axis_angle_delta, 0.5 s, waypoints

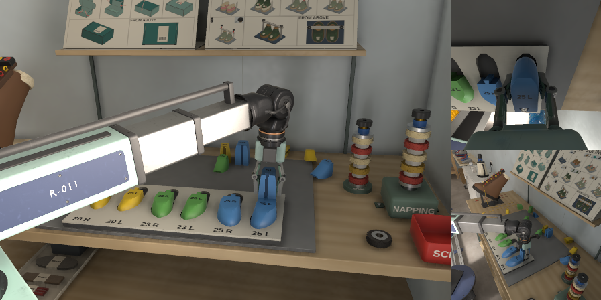R 728 -46 67, -3 4 -100, 61 -79 -5, 44. Base. Camera 38 -641 532, 63 68 -37, 73 -68 -2

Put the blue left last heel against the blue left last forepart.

position: 0.0 0.0 -0.7; rotation: -0.78 -0.62 -0.01 2.2; gripper: 3.3
